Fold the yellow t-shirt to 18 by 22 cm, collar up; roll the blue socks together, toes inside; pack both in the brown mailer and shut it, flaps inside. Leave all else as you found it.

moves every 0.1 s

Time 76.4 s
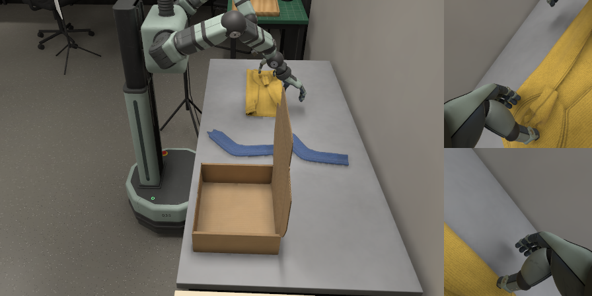C539 R577712605496600500600504495064t512501604i518578606m504578605r489579602e510620574 L558716669485599501401485504060t513497605i517425605m504425606r489424602e508608697

R479497496500500505500t500489499i500509500m500511500r500511500 L499500497500500503500
R478498496500500505500t500490499i500508499m500510500r500509500 L498500497
R478498497500500505500i500506499 L499500497500500502500
R477499497501500506500 L498500497500500503500
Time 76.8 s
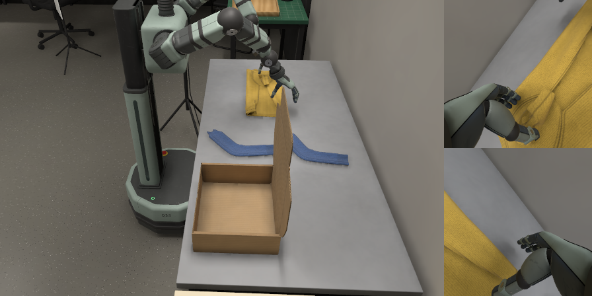C539 R568712604490599500599510495081t512490603i518588605m503588605r489589603e507617571 L557717668481598501402481504060t513497605i517425605m504425606r489424602e509609696

R478500497501500506500 L498501498
R480502497500500506500 L497502498500500501500
R482506498500500505500 L497503499
R484509499500500505500 L496504499
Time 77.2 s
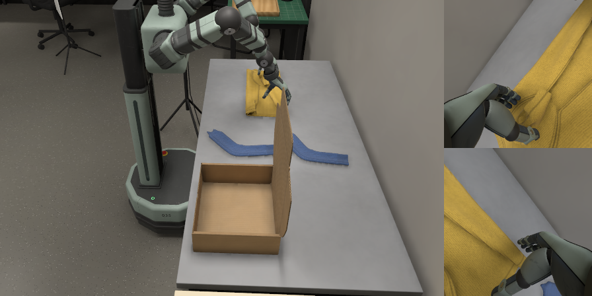C539 R559714603480598501598520496081t512489603i518588605m503589605r489590602e505615569 L556718667479598501402479504060t513497605i517425605m504425606r489424602e509610695

R486510499500500505500 L496505499
R488510499500500504500 L495505500
R491509500 L491503501
R493508500 L487501501
